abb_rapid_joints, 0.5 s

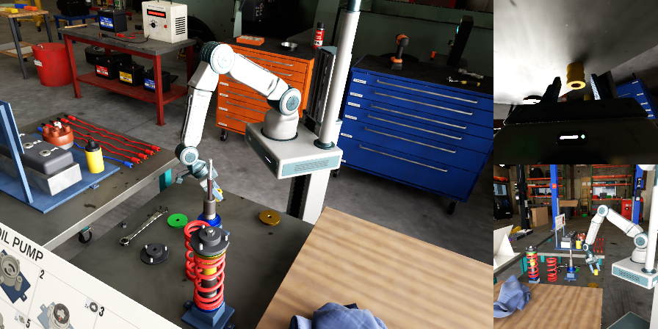R joints -11 53 7 110 9 48 15, 389 145 34, -53 6 -84, -12 -99 0, 58. Torso joints 516. Base. Camera 773 1217 868, -36 -77 -52, -92 38 7
MoveAbsJ [-10.7,53.3,6.9,109.6,8.8,47.8,15.3], vmax, fine, tool0;
g_MoveTo 57.9;
Set_torso [516.5];
Set_base [0.0,0.0,0.0];

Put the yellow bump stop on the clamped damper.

MoveAbsJ [-10.7,53.3,6.9,109.6,8.8,47.9,15.3], vmax, fine, tool0;
g_MoveTo 30.9;
